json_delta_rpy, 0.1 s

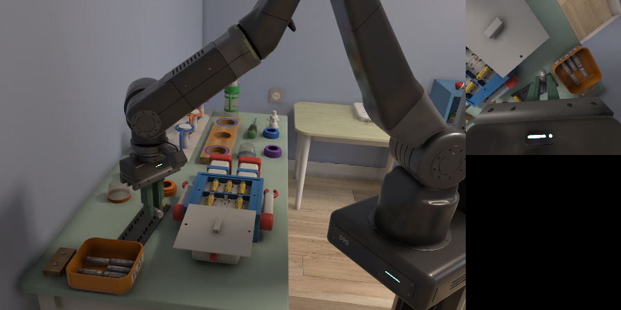R 531 -267 119, 0 0 -100, 96 29 0, 13. Base. Camera 776 386 585, -49 -75 -45, -85 53 4

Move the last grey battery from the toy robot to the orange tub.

{"arm": {"position": {"x": 24.9, "y": 1.5, "z": -3.0}, "rotation": {"roll": 0.0, "pitch": 0.0, "yaw": 8.0}, "grip": 0.00}}
